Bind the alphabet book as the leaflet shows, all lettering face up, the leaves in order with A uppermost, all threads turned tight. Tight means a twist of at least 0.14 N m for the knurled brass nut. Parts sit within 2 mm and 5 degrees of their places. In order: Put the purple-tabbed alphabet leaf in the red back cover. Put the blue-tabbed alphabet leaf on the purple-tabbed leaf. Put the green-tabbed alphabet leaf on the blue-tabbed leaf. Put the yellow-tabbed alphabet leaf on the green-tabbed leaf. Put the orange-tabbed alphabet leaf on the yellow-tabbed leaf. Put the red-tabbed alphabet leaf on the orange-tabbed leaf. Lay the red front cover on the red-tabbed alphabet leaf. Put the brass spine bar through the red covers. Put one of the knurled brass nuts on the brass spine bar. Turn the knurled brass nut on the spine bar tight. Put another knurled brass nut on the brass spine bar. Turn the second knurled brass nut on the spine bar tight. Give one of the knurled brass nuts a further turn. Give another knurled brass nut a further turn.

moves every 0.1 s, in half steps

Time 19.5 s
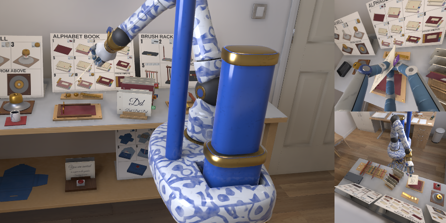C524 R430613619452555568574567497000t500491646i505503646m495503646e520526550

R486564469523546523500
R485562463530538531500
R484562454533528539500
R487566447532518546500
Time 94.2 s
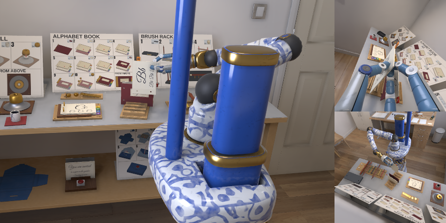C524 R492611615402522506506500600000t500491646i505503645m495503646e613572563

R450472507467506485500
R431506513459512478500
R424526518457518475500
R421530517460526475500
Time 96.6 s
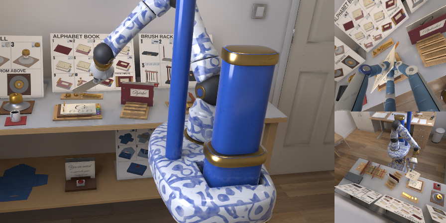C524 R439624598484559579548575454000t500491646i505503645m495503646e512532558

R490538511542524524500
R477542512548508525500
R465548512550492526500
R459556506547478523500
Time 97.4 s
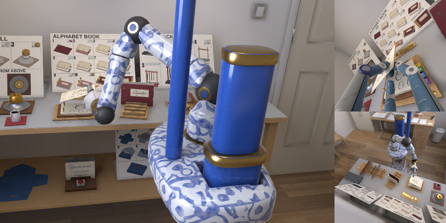C524 R427644600462506592524597503000t500491646i505503645m495503646e478565563

R498538501
R500522500
R500510500
hold
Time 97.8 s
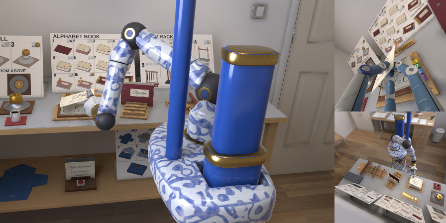C524 R427649600460505591524597505000t500491646i505503645m495503646e476571563

hold
hold
R502512503499500505500
R504522507498502508500
R503520505
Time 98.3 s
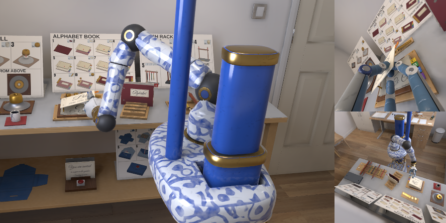C524 R427652601460505592521598504000t500491646i505503645m495503646e475573564

R501510502
R500506500
R500506500
R500508500
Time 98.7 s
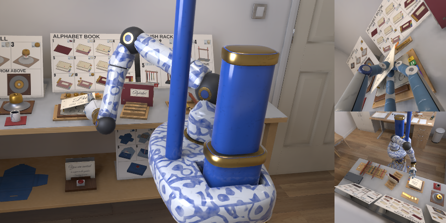C524 R427654601461505592520598504000t500491646i505503645m495503646e474575565

R500508500
R500512500
R501512497
R502510499
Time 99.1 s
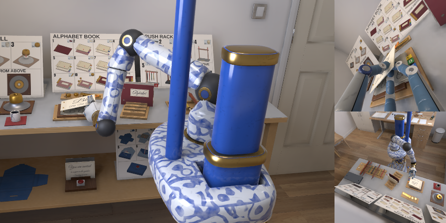C524 R427656601461505592520598504000t500491646i505503645m495503646e473578565

R500508500
hold
hold
hold
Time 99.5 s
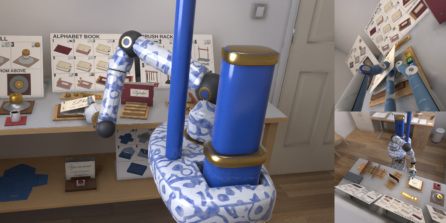C524 R427657601460505592520598504000t500491646i505503645m495503646e473579565

Rt500512494i485491490m515491490
Rt500500499i499500500m501500500
Rt500499500i501500500m499500500
Rt500499499i501501499m499501499
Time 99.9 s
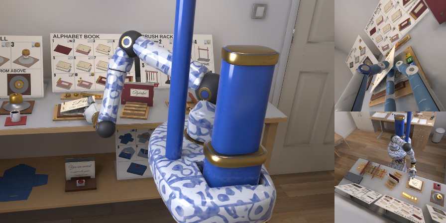C524 R427657601460505592520598504003t500488647i507504646m494504647e473579565

Rt500499499i501501499m499501499
Rt500498499i502501499m498501499
R502500499492498495500t500493500i507504500m492504500
R504502500485498490500t500493501i507504501
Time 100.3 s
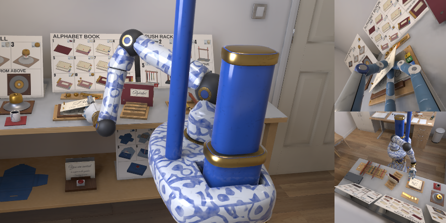C524 R427658601460509591523597500011t500484646i510507645m490506646e474577565

R505504501478500487500t500496501i506503501
R504506500475500485500
R506506494474498483500t500501500i502501500
R510504489476498487500
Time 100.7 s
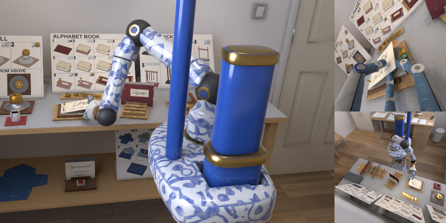C524 R428659600461529588533593484019t500482647i515509646m485508646e479569568

R512502481485500490500i501500500m499501501
R512500474m499502501
R510500478
R507500484
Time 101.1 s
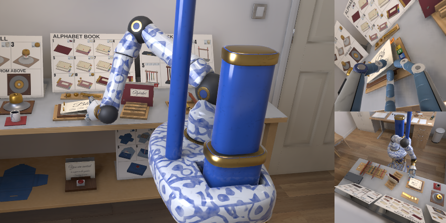C524 R431660596462534586535591479020t500482647i515509646m485509647e481566567

R505500490
R504500491497500499500
R504494491491500496500
R505484492484500493500
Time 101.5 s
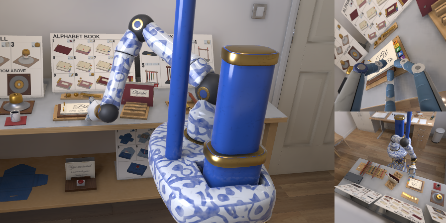C524 R432659593463538584537590476020t500482646i516509646m485509647e481564567

R504454495483500491500
R504430502483498487500
R509424518485490474500
R518432534485480460500
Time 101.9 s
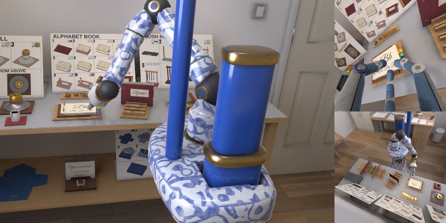C524 R433648594465551579547582468020t500482646i516509646m485509647e494548566

R530442545487472454500
R540448551486466457500
R553450557485460463500
R565450561484454470500
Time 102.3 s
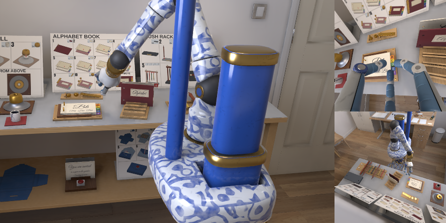C524 R443635606465571561579558478020t500482646i516509646m484509647e515532561

R575450562488448479500
R579454562491448489500
R574466553498454497500
R566480544501460502500
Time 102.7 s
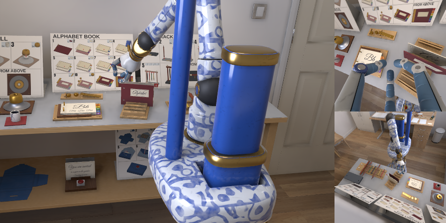C524 R456627616453575545585552503020t500482646i516509646m484509647e533523552

R564488541503464501500
R565490543507466503500
R565492538511464507500
R569492540513462511500e607534543
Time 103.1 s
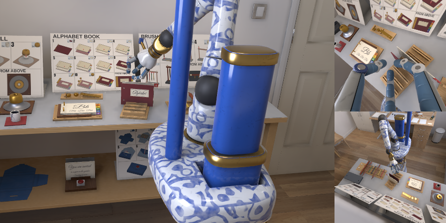C524 R471624625438571534579553531020t500482646i516509646m484509647e552526560

R574496542517458513500
R579502541524454516500
R580506540528454520500
R576512534532458523500
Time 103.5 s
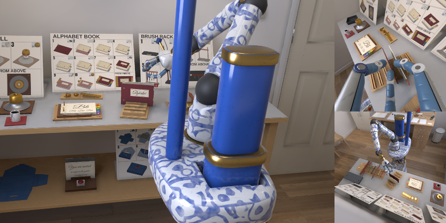C524 R488624633421557524557552564020t500482646i516509646m484509647e577538568

R568514527536460525500
R564516525537464527500
R559520521539468526500
R552524517542470526500
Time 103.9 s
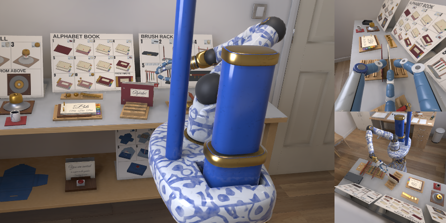C524 R501627638408535516529537588020t500482646i516509646m484509647e599560572

R550526514544474527500
R548530513544476527500
R543536509545480529500
R532544507544484527500
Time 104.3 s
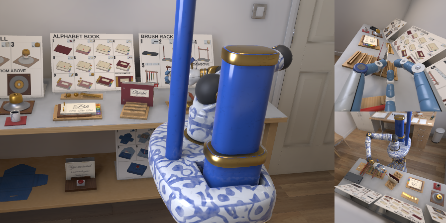C524 R510632640402515509511512599020t500482646i516509646m484509647e610585574

R500552504533490520500
R467556503521494511500
R460544503
R472526500
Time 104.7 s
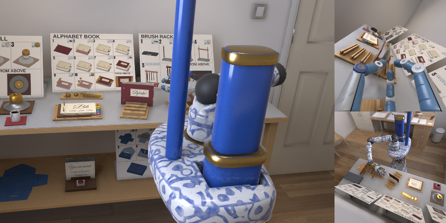C524 R506643640400504505505495600020t500482646i516509646m484509647e610603578

R486512499500500500500
R491506501
hold
hold
hold
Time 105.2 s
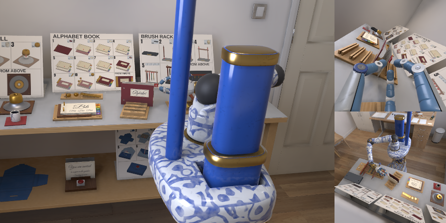C524 R504644640400504505505495600020t500482646i516509646m484509647e609604579

R486500499
R469500500t500503500i498499500m503498500
R459502501t500505500i496498500m505497500
R459502501
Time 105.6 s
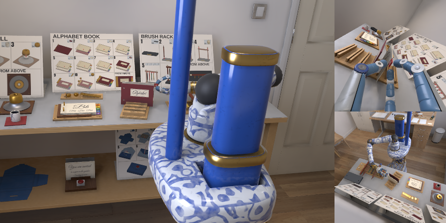C524 R499645641400504505505495600016t500484647i514508646m486508647e607605582

R463500501t500505500i496498500m505497499
R469500500t500505500i496498500m505497499
R484500500t500505500i496498500m505497500
Rt500505500i496498500
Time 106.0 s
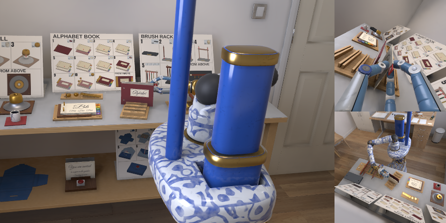C524 R492645641400504505505495600006t500489647i510506647m491506647e604607584

Rt500499500i496497500m502498500
Rt500499499i495497500m500499499
R500500500502500499500i495496499
Rt500512495i490494494m512492493
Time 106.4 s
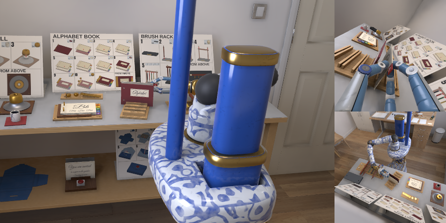C524 R492645641400504505505494600004t500488647i507504648m492505647e604607584

Rt500522489i481488485m523486484
R503498501t500528483i474484475m531482474
R518494499499500498500t500525484m529483475
R536486497499500494500i474483475
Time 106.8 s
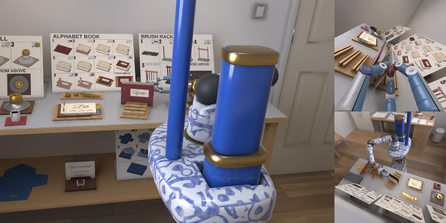C524 R494645641400505505505494600000t500492646i505504646m495504646e605606583

R546472498498502480500i474484476
R541458499498502469500
R522448498496502458500
R501444502495502449500
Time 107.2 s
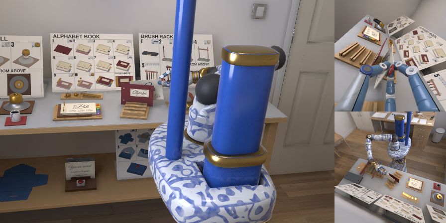C524 R502637640404526506506496600000t500492646i505504646m495504646e605583579

R484446505496502446500
R477452504496500446500
R473458505494500448500
R466464506496502446500
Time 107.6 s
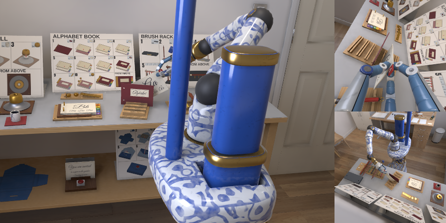C524 R499629641418557505505498600000t500492646i505504646m495504646e584550577

R459472506498502445500
R454478504498502445500
R449486505498502445500
R446494504498500445500
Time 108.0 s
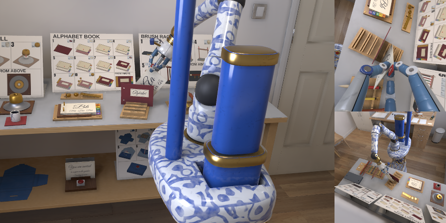C524 R489624642450586503505500600000t500492646i505504646m495504646e556536575

R446504504499500444500
R449512505500502446500
R455520503501502451500
R463524504499500456500
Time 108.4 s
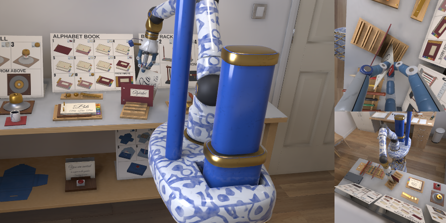C524 R479627642485599501505499600000t500492646i505504646m495504646e534539579

R473524502501500467500
R481520500500500477500
R490512499501500486500
Rt500518489i479487483m522486483
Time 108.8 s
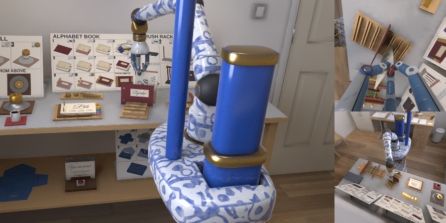C524 R475630643503600501505499600000t500492646i505504646m495504646e523544582

Rt500507497i492495495m508495495
Rt500499500i501500500m499500500
R500502500t500499500i501500500m499500500
Rt500498499i501500499m499500499
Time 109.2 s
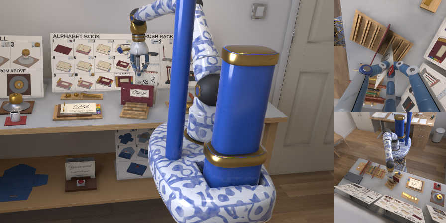C524 R475631643504600501505499600003t500490647i507506647m493506647e523544582

Rt500498499i501501499m498500499
Rt500495499i505502499m495502499
Rt500488500i510505500m490505500
Rt500488500i511505501m489506501
